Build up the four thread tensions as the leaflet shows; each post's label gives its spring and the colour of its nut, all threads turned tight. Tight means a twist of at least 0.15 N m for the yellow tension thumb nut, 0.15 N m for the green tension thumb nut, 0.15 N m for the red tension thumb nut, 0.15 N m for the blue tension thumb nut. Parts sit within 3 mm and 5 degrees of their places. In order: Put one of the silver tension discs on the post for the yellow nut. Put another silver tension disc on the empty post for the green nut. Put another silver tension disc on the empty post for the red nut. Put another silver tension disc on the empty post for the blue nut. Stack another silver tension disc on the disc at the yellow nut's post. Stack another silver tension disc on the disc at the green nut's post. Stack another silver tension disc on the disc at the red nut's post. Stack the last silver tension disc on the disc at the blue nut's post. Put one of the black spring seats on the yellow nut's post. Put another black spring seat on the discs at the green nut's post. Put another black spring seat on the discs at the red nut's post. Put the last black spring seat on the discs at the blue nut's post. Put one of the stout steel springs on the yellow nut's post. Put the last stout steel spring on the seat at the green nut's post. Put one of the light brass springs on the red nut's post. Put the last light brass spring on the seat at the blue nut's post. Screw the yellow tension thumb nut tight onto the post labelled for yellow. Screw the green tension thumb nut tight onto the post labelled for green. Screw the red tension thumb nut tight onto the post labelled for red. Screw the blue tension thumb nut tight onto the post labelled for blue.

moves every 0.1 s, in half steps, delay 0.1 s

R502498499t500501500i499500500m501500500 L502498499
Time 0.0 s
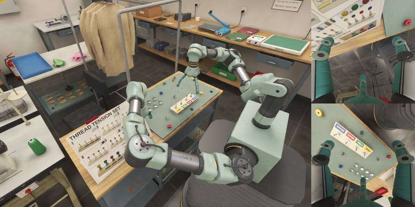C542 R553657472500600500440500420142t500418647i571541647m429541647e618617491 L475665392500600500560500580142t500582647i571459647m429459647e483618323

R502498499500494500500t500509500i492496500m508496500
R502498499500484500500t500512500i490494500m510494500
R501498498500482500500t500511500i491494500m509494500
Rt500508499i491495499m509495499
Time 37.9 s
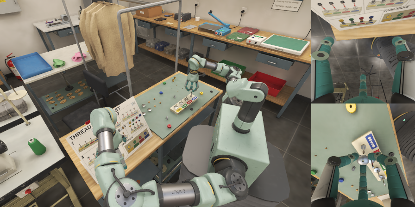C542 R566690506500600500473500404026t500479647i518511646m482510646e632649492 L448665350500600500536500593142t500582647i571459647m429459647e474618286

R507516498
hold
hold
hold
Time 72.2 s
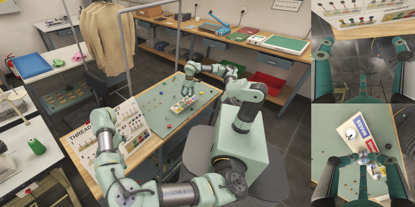C542 R555694495500600500473500404026t500480646i519511646m482511646e624647495 L448665350500600500536500593142t500582647i571459647m429459647e474618286

hold
R502504499
R501514496
R503524497
R501528496
R502530499
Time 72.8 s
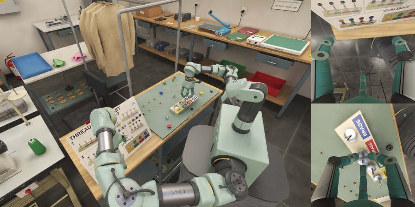C542 R555697495500600500473500404026t500480646i519511646m482511646e625647495 L448665350500600500536500593142t500582647i571459647m429459647e474618286

R501528498
R501524498i492496496m508495497
R501518498
hold
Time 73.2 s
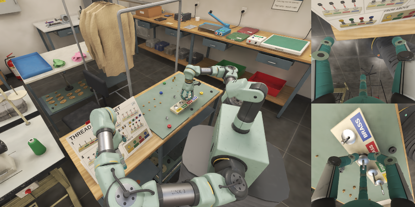C542 R555702495500600500473500404026t500480646i518510646m481511646e625648495 L448665350500600500536500593142t500582647i571459647m429459647e474618286

R501506498t500504499i494498498m506496498
R501500498500498500500t500501500i498499500m502499499
R501500498500496500500t500499500i501500500m500501500
Rt500498500i502501500m499501500
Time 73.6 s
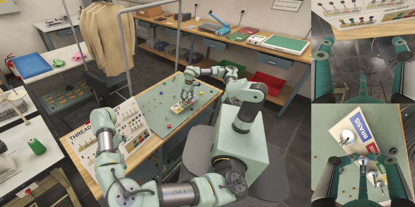C542 R555703495500600500473500404027t500479647i519511646m480511647e625648495 L448665350500600500536500593142t500582647i571459647m429459647e474618286

Rt500497500i503502500m497502500
Rt500496500i504502500m496502500
Rt500493500i506503500m494503500
Rm496502500
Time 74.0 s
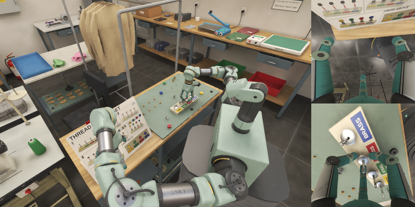C542 R555703495500600500474500403037t500474647i523513646m477514647e625648495 L448665350500600500536500593142t500582647i571459647m429459647e474618286

Ri503502500
R503494497
R503480497t500499500
R501460496
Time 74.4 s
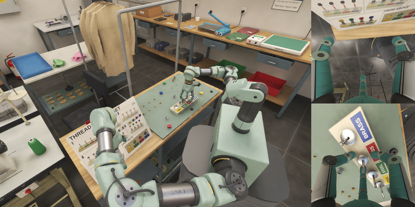C542 R555703495500600500474500403043t500470647i526515646m474515647e625648495 L448665350500600500536500593142t500582647i571459647m429459647e474618286

R499428498
R489404495
R455412489
R414438479e403452519
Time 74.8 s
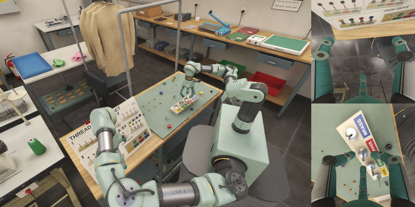C542 R553690494500600500474500403043t500470647i526515646m474515647e622646495 L448665350500600500536500593142t500582647i571459647m429459647e474618286

R381472473
R365494471
R361508470500502500500
R361514468
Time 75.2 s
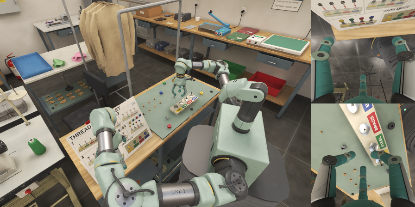C542 R533688490501600500474500403043t500470647i526515646m474515647e602638498 L448665350500600500536500593142t500582647i571459647m429459647e474618286

R363516468
R363518468
R361518470
R361518470e362494466
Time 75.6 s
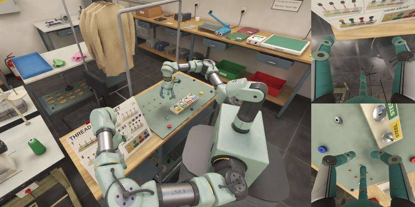C542 R510691486501600500474500404043t500470647i526515646m474515647e579636496 L448665350500600500536500593142t500582647i571459647m429459647e474618286

R361518468
R363518468
R363518468
R363518470
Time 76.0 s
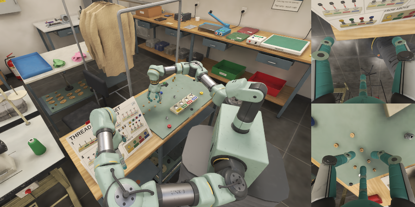C542 R487694481501600500474500404043t500470647i526515646m474515647e557636489 L448665350500600500536500593142t500582647i571459647m429459647e475618286

R365518471501502502500
R371520471
R389524474
R413530479
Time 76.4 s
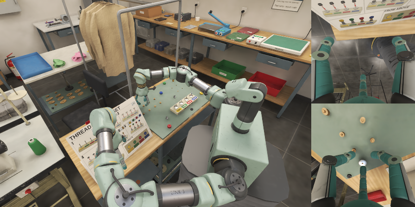C542 R466698476501600500473500404043t500470647i526515646m474515647e536638475 L448665350500600500536500593142t500582647i571459647m429459647e475618286

R443532488
R471532493
R490522497
hold
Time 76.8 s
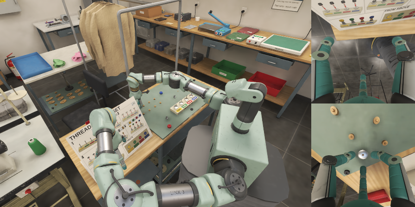C542 R458703475500600500473500404043t500470647i526515646m474515647e529642467 L448665350500600500536500593142t500582647i571459647m429459647e475618285

R502502501
hold
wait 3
R505498497
R505502497
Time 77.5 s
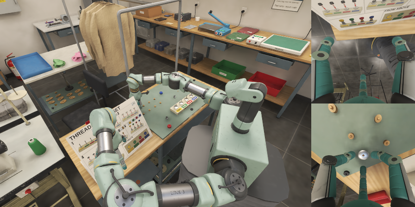C542 R458704475500600500473500404043t500470647i526515646m474515647e529642467 L448665350500600500536500593142t500582647i571459647m429459647e475618285

R505508497
R504516499
R504522499
R504524499
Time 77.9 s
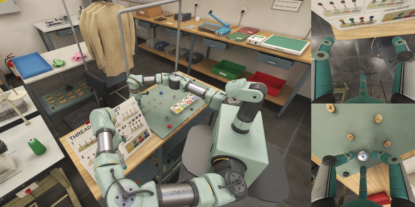C542 R458706475500600500473500404043t500470647i526515646m474515647e529644467 L448665350500600500536500593142t500582647i571459647m429459647e475618285

R504518499
R502510499t500508500i494497500m506496500
R503504497500498500500t500502500i499499500m502499500
R503500497500496500500t500505498i494497498m506496498
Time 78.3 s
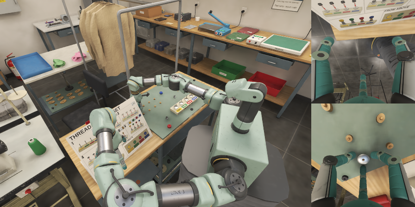C542 R458709475500600500473500404036t500474647i523513646m477513647e529646467 L448665350500600500536500593142t500582647i571459647m429459647e475618285

Rt500505500i496498500m505498500
Rt500504500m504498500
Rt500503501
Rt500498500m503498500
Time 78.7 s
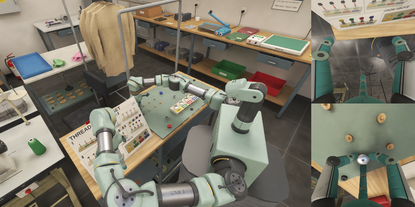C542 R458709475500600500474500403029t500477647i520512647m481511646e529646467 L448665350500600500536500593142t500582647i571459647m429459647e475618285

Rt500503499i497498499m503498499
Ri496498498
Rt500504499m503498498
Rt500504499i496497498m504498498
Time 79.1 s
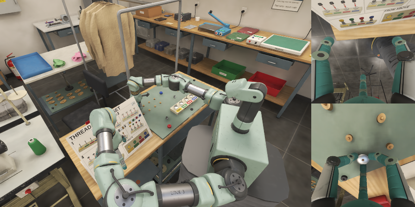C542 R458709475500600500474500403027t500478646i519512646m482510646e529646467 L448665350500600500536500593142t500582647i571459647m429459647e475618285

Rm505497498
R506498500t500505498i496497498
Ri495497498
hold
